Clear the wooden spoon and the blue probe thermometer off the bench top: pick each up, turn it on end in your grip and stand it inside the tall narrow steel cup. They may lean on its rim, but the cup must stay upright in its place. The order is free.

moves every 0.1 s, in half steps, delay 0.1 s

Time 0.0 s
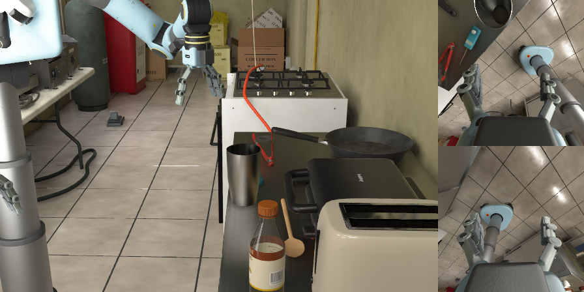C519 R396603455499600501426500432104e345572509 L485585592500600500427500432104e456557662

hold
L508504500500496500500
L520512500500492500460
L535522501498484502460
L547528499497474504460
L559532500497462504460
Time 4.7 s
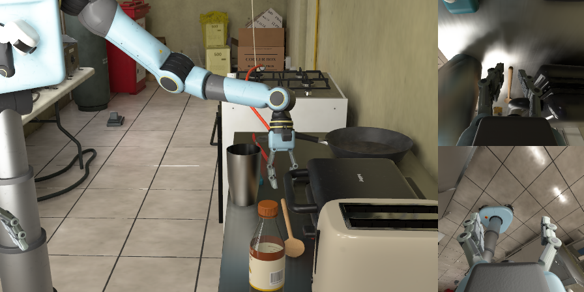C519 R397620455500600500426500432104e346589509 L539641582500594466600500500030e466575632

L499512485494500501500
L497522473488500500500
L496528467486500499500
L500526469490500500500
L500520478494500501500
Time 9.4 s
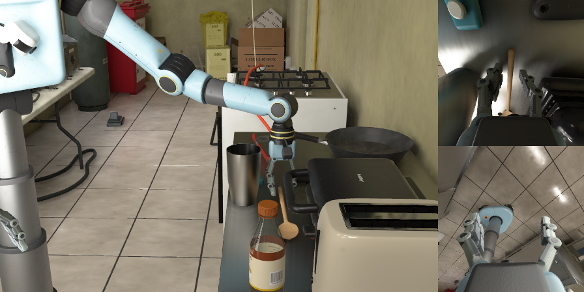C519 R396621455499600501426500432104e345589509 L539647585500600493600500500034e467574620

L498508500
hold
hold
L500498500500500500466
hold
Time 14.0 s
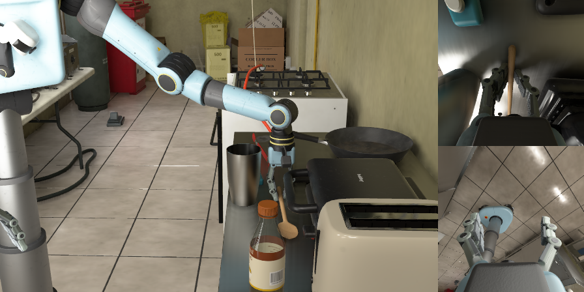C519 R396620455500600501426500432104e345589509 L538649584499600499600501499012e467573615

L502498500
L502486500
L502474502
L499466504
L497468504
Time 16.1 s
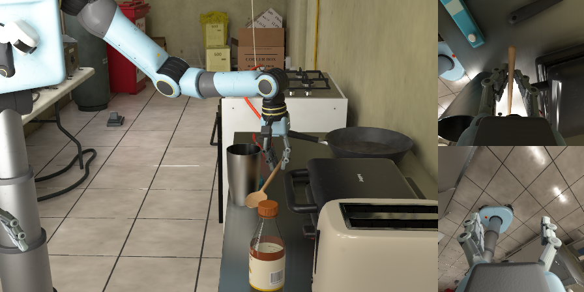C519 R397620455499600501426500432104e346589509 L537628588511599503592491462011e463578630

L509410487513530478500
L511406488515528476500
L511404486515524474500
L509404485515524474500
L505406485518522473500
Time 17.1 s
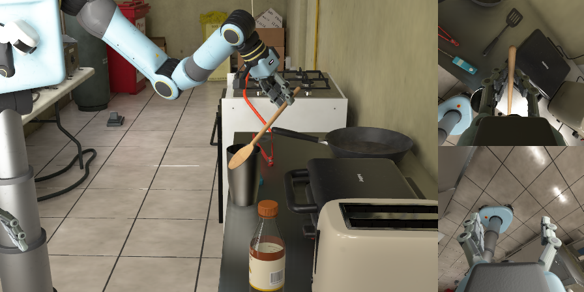C519 R397620455499600501426500432104e346589509 L541581582556581517558476422011e463578623

L489422494526510473500
L485426495528510473500
L478432498530508473500
L474438499530506473500
L467444502530506473500
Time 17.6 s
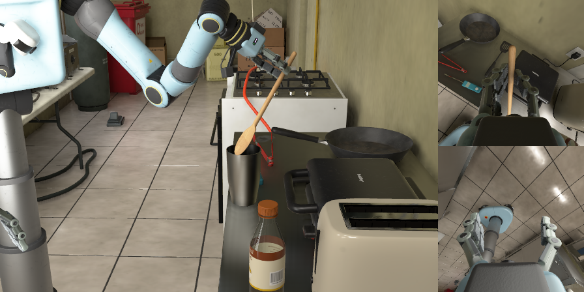C519 R397621455499600501426500432104e346589509 L537562580575560527545483412011e458582613

L462448505532506474500
L462460507529504477500
L462470507524502482500
L468480508519500487500
L474488507512500490500
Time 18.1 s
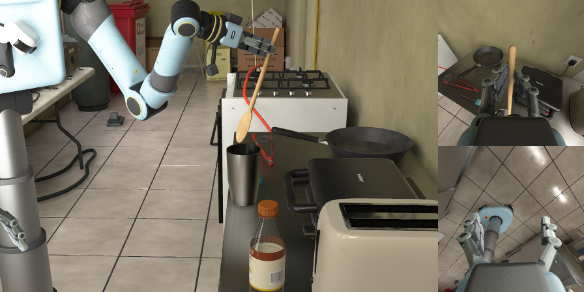C519 R396620455499600501426500432104e346589509 L528550581587536535538497408011e446589605

L487494506
L496498501502500498500
hold
hold
L500514500
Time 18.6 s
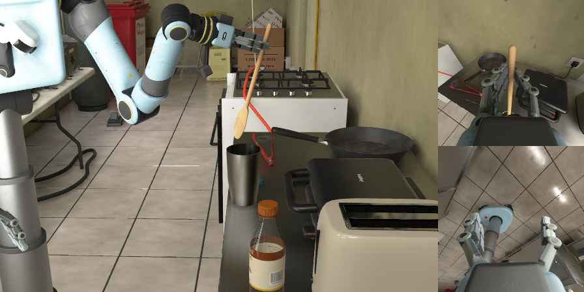C519 R397620455499600501426500432104e346589509 L525549582588530537538501408011e442591604

L502532502
L502554502502500498500
L502568502
L500578502
L498576502
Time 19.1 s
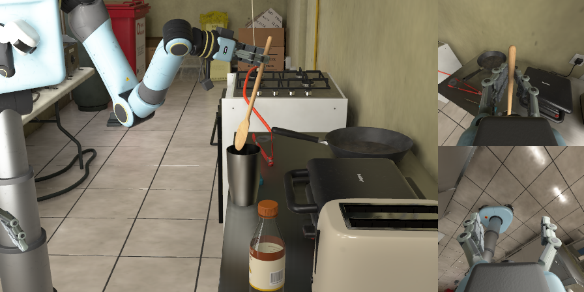C519 R397620455499600501426500432104e345589509 L526558582588529538539502408011e437594609

L498576500
L498576500
L498576500
L498574502
L498564502
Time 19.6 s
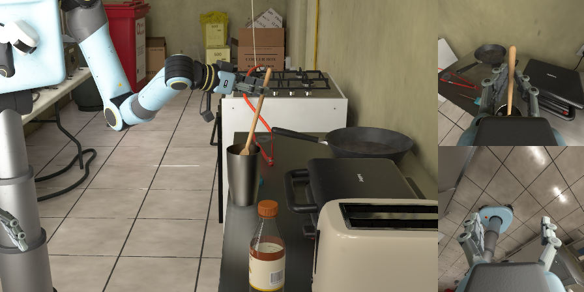C519 R396620455499600501426500432104e345589509 L526578582588529538539502408011e429599615

L498552502
L498538500500500502500
L498526500
L500516500
L500510500
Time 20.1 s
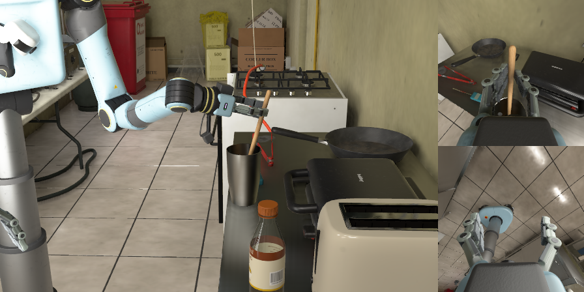C519 R396620455499600501426500432104e345589509 L525591582588529538539502408011e425601618

hold
hold
hold
hold
L500500502500500500534
hold
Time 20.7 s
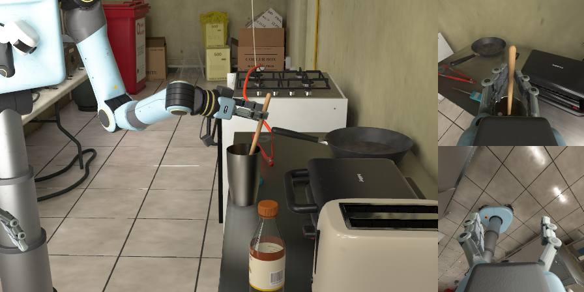C519 R396620455499600501426500432104e346589509 L526592582588529538539502408011e424601618

hold
hold
hold
hold
hold
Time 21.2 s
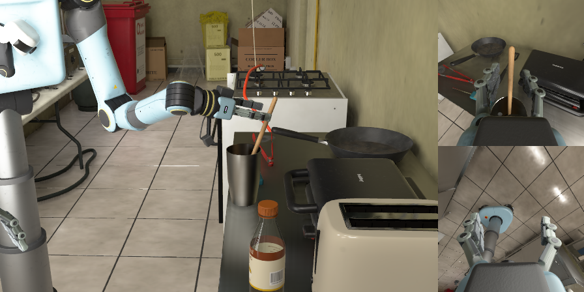C519 R396620455499600501426500432104e346589509 L526592582588529538539502408046e425601618

hold
L485494493
L468488487
L453484482500502500500
L450482484503506505500
L464492497509520516500
L483502513517536528500
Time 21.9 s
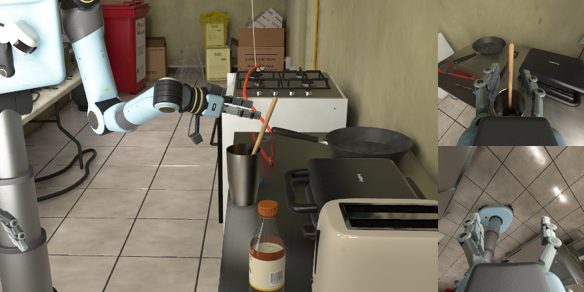C519 R396621455499600501426500432104e346589509 L517590579588530536537503407046e417602614

L496514530524548535500
L500520539525552538500
L502526541525552538500
L502530541523550537510
L504534542523550537500
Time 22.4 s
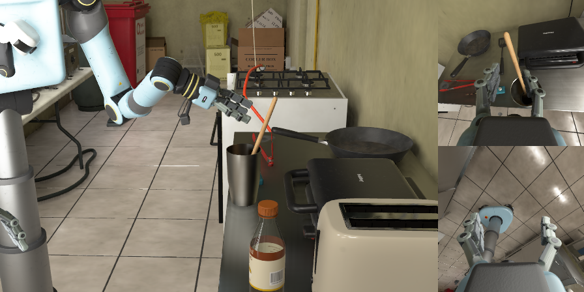C519 R397620455500600501426500432104e346589509 L515593586585551510496526403046e428599642

L504540542523548539500
L505548546524550542500
L506558550524552544500
L510566553526554544500
L512572551524552544500
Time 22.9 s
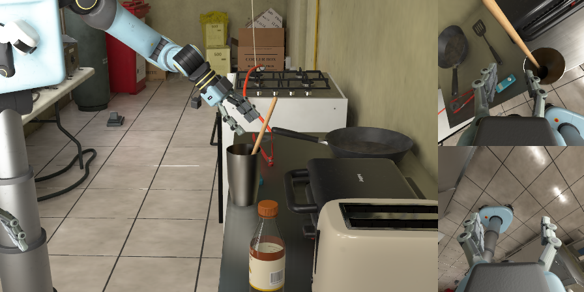C519 R397620455500600501426500432104e345589509 L517604597564576489446534423056e453563679

L515568546521546539500
L518564542520542535500
L517562540518540530500
L513564535516538530500
L512562531515536527500
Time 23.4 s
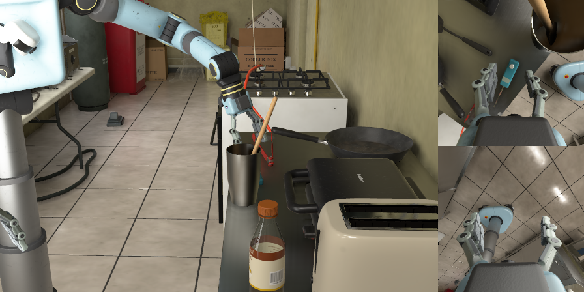C519 R396620455500600501426500432104e345589509 L521622608530594486412522458056e459553681

L509558524515534525500
L506550520514532521500
L503542515513526517500
L500534508508516510500
L500528502
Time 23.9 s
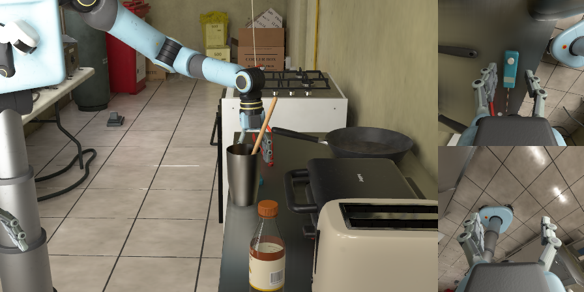C519 R397620455499600500426500432104e346589509 L523636614504600491401503487056e457569668

L500516500
hold
hold
L498500502
L500502502
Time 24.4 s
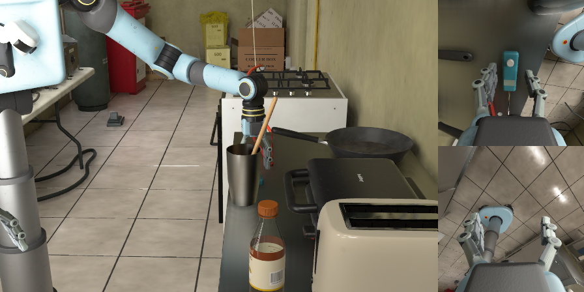C519 R396620455499600501426500432104e345589509 L523640614503600493401502490056e456573665

L502516502
L503530505502500500500
L503538505
L502532502
L500524500
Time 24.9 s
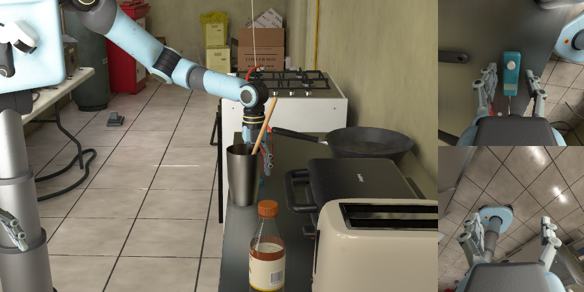C519 R397620455499600501426500432104e345589509 L523646615502600494401501490056e455575662

L500514500
hold
L500500500
L500498500500500500460
L500500500500500500460
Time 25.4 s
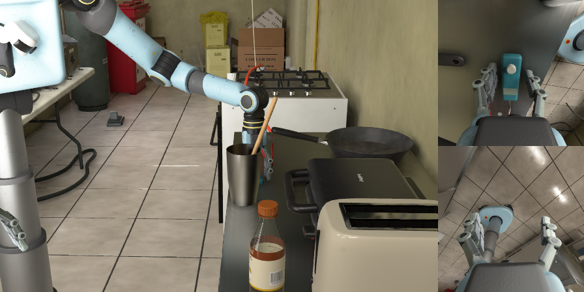C519 R397620455499600501426500432104e345589509 L523649615502600494401502490056e455577660

L498500500500500500460
L498500500500500500460
L500498502500500500464
hold
L500496500
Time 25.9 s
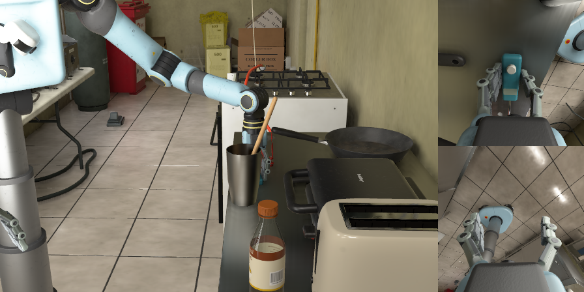C519 R396620455499600501426500432104e345589509 L523649615502600494401502490036e455577660

L498488500
L498476500
L498464500
L498456500
L500456502
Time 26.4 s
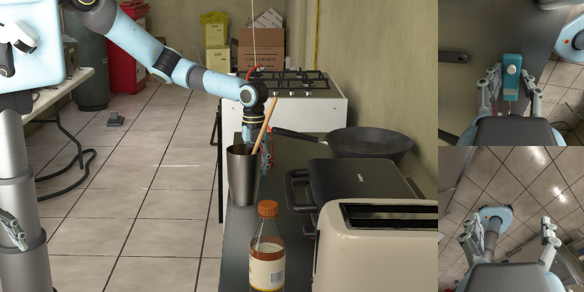C519 R397620455499600501426500432104e346589509 L523644615503600494401502490035e455575662

L500462500
L500478500
hold
hold
L488490498499496496500
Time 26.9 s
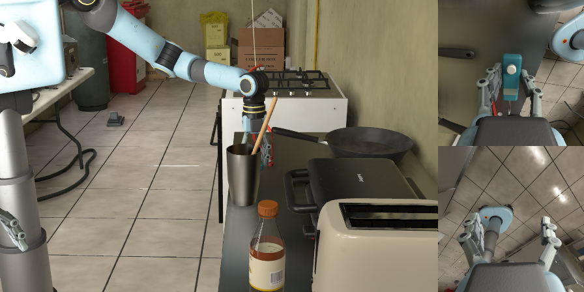C519 R397620455499600501426500432104e345589509 L523638615502600494401502490035e457571665

L477478493498492489500
L471470490495486483500
L470468488494482478500
L470464486493478476500
L473460484491478474500
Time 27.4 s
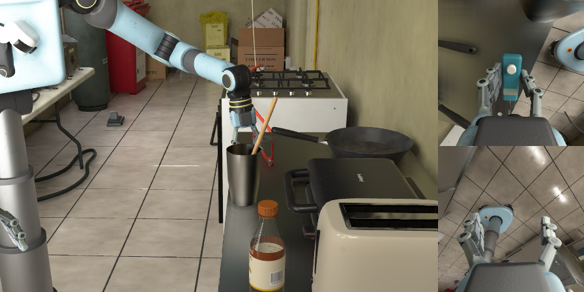C519 R396620455499600501426500432104e346589509 L518632613517598493404515479035e455565675

L473458482489478471500
L475456483489480471500
L477454483489480471500
L479454484489480471500
L481454484490480469500
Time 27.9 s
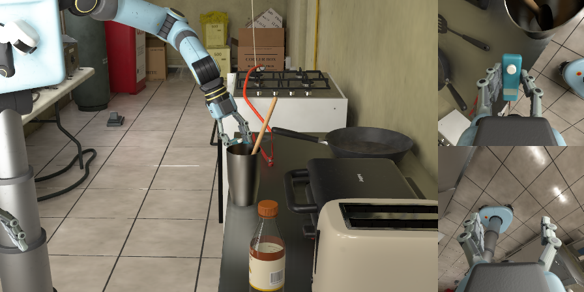C519 R396620455499600501426500432104e346589509 L512621609544589491416537459035e457548685

L485452485488482469500
L487450485488482467500
L487448485486482467500
L489446484486484467500
L491446484486486467500
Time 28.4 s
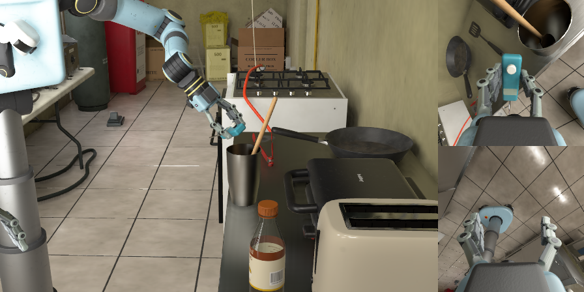C519 R397620455499600501426500432104e346589509 L508608605569572491437553442035e454549687

L493444484485486464500
L493444484483486464500
L493444482482486466500
L495444483482488466500
L498442481482488466500
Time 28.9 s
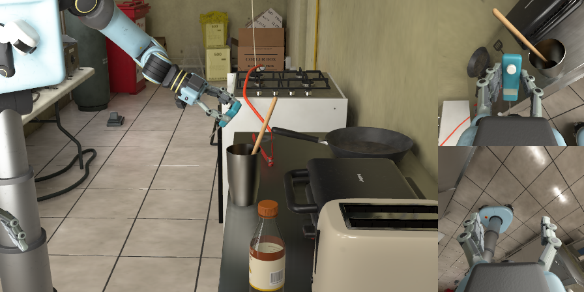C519 R396620455499600501426500432104e346589509 L506594600587548492461558429035e439570684

L496444481480490465500
L496444481478492467500
L496444481478492469500
L498446479475492471500
L500448478475494471500
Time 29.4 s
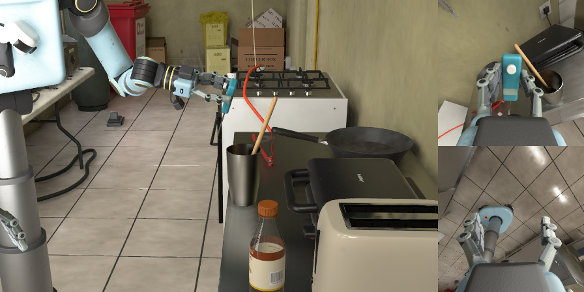C519 R396620455499600500426500432104e346589509 L505580595598520493484552416035e422588673

L500450478473496472500
L500452478471496474500
L500454478468496475500
L503458476468496475500
L503462474467498479500
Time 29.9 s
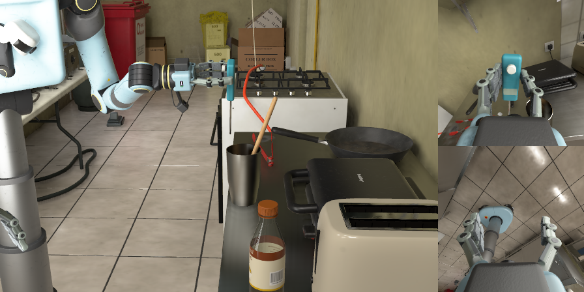C519 R396620455499600500426500432104e346589509 L505568590600495496498531405035e410598658

L505466473467498481500
L507472475470498486500
L507482477474498489500
L506490479483500493500
L508494479493500496500
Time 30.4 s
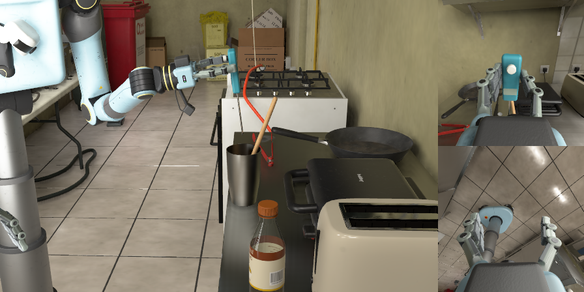C519 R396620455499600500426500432104e346589509 L507561583598481502503505400035e406603642

L505496485
hold
hold
L500500502
L502502502
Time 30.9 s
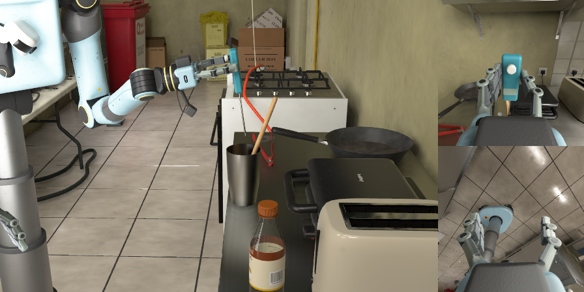C519 R396620455499600501426500432104e346589509 L508560580598480502503504400035e405604637

L505520505
L509540508498500500500
L509566508
L507582504
L504592501
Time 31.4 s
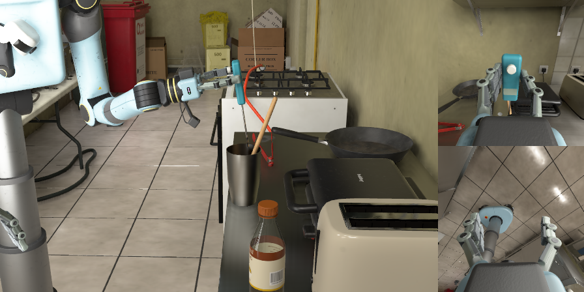C519 R397620455499600501426500432104e345589509 L510570582598480502503503400035e405603641

L502592500
L502592500
L504592501
L504580501
L504564503
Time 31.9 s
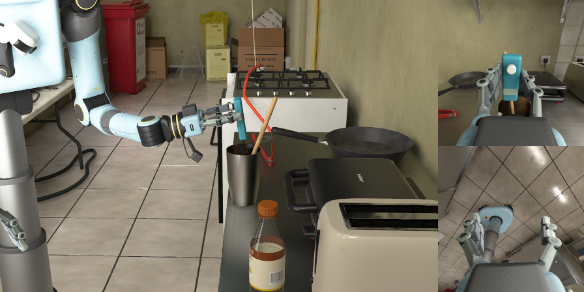C519 R396620455500600501426500432104e345589509 L511594581598479502503503400035e401603641

L502546502
L500534500
L500520500
L500512500
hold
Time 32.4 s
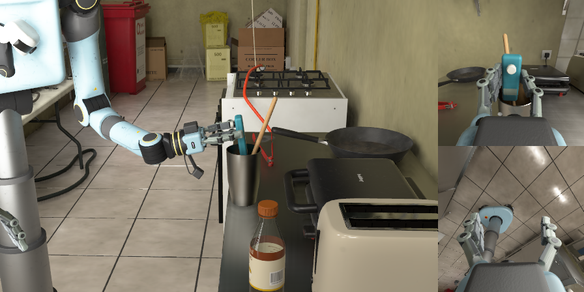C519 R396620455499600501426500432104e345589509 L511603581598479502503503400035e401603640

L500502500
hold
hold
L500498500500500500528
hold
hold
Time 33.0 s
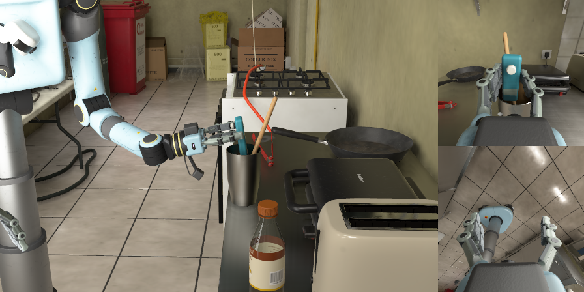C519 R396620455499600501426500432104e345589509 L511604581598480502503503400040e401604640

hold
hold
hold
L496500501
L484502501
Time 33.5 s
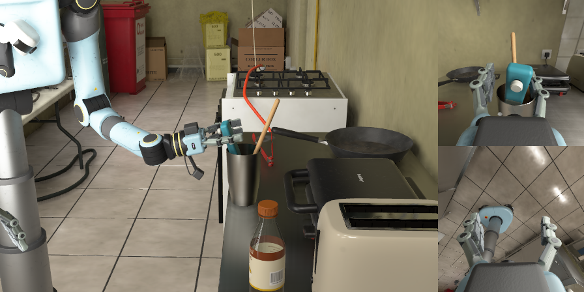C519 R396620455499600501426500432104e346589509 L511604581598480502503503400064e401604640

L465506501
L438508502500502500500
L420506502500504500540
L413494505500510500500
L417482508500516500500
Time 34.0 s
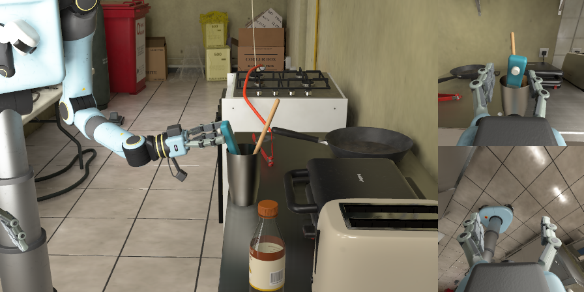C519 R396621455499600501426500432104e346589509 L498605581598480500501503400068e390603640

L431472511500518500500
L447468512500518498500
L465472509500516498500
L480480506500512498500
L491488502
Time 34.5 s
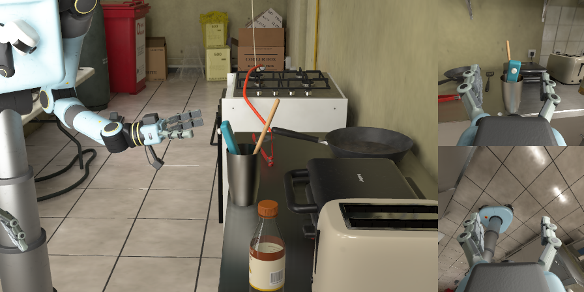C519 R396620455499600501426500432104e346589509 L483599584597480486486503401104e373597649

hold
hold
hold
hold
hold
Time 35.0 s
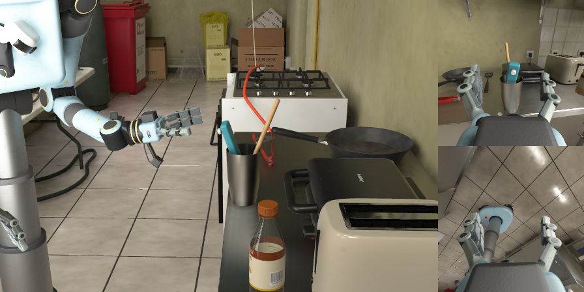C519 R396620455500600501426500432104e346589509 L483598584597480485485504401104e372596650

hold
hold
hold
hold
hold
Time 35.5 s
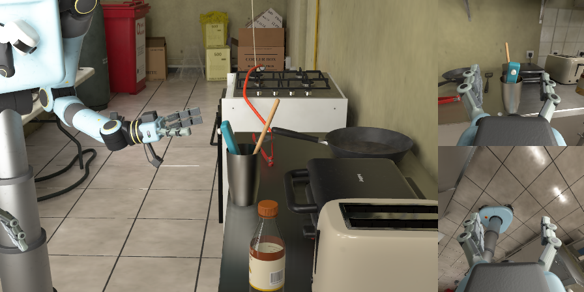C519 R396620455499600501426500432104e345589509 L483598584597480485485504401104e372596650

done
